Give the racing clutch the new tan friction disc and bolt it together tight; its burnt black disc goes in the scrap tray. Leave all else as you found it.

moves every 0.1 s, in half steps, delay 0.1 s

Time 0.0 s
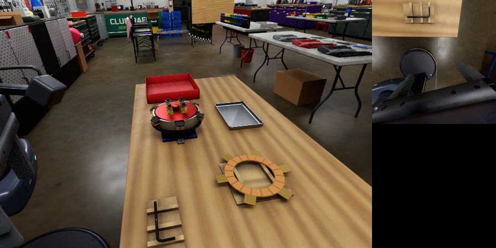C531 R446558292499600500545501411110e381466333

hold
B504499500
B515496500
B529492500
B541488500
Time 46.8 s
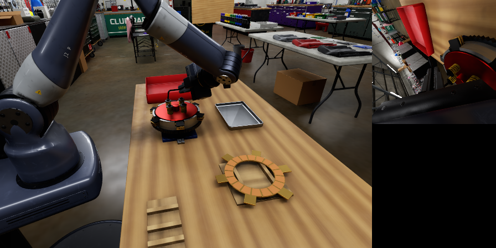C531 R495572424443549566517585451005e466487370

hold
hold
R496488496510500484500
R493478493518500473500
R494472494514500480500
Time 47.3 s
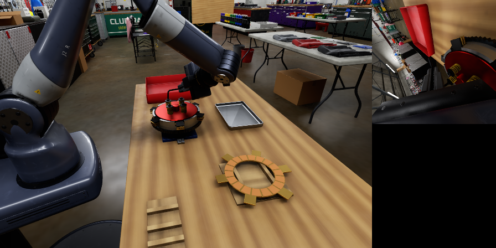C531 R494570423448550569524586456004e465485369

R499476493503502497500
R510482467490522513500
R521490436480546528500
R525506406475566543500
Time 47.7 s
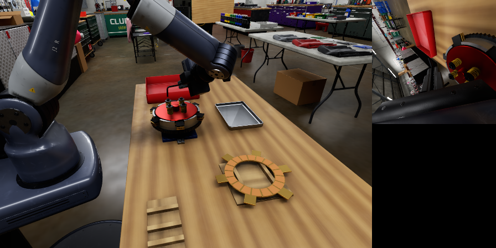C531 R496566418456551574516586451004e460481366

R525524389474578553500
R516530378475584557500
R506532377479586558500
R493530376483588560500
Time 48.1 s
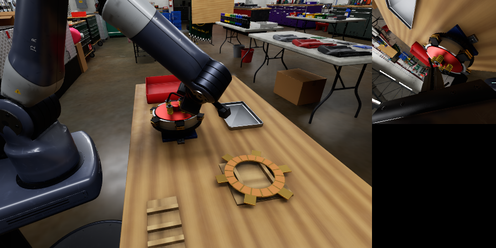C531 R500571394483553583451569446004e455477353

R483528377489588559500
R474526384495586559500
R465524387498590559500
R457518396502590558500
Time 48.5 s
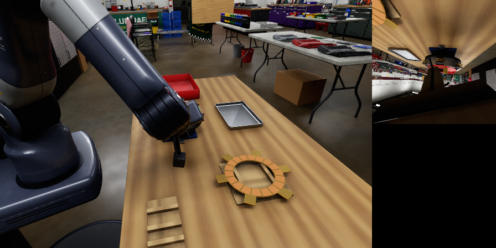C531 R496577368513557581405531493004e446473340

R451514401505592555500
R451508410509592551500
R448504416513594549500
R453502425514594545500
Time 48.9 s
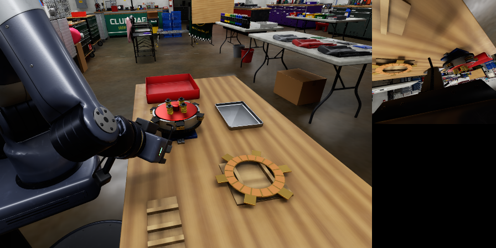C531 R486579347541565565420492559004e432469336

R456498428516596544500
R466494432519596538500
R477494435520594531500
R487492439521592527500
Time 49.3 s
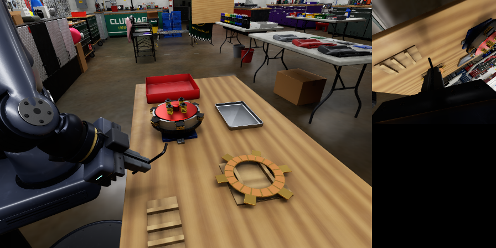C531 R478579331557573538485464592004e418465343

R494494441524588524500
R504504445528582520500
R511518452533578518500
R514534466534570520500
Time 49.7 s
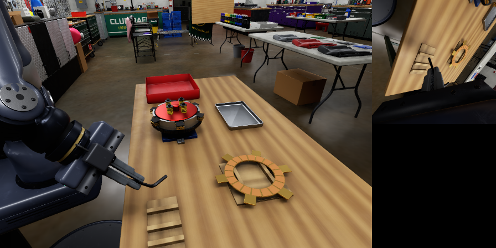C531 R477579318560579514549450571004e412463349

R514544486533556518500
R516552501530550518500
R516554510528546517500
R511548511521532513500
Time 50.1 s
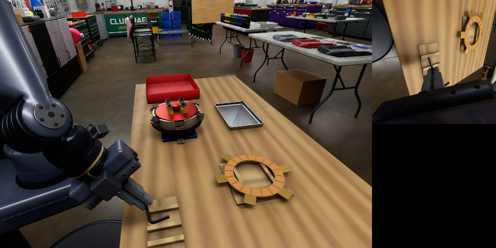C531 R480589316553585509579447531004e420465341

R504542507511518508500
R501526504504506504500
R501512501501502501500
hold
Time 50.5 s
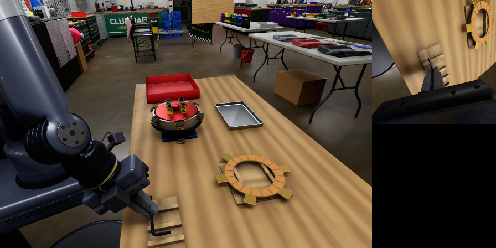C531 R481597317549587509585450516004e429468335

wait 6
R501500501
hold
hold
hold
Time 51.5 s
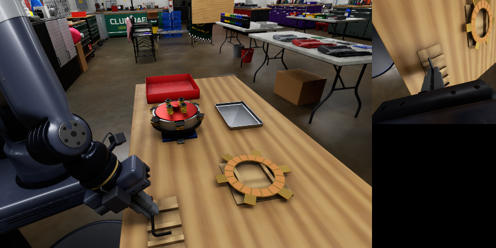C531 R482597317549587509585450516004e429468334

R504510501
R509522503
R509522503
R504516501497500500510
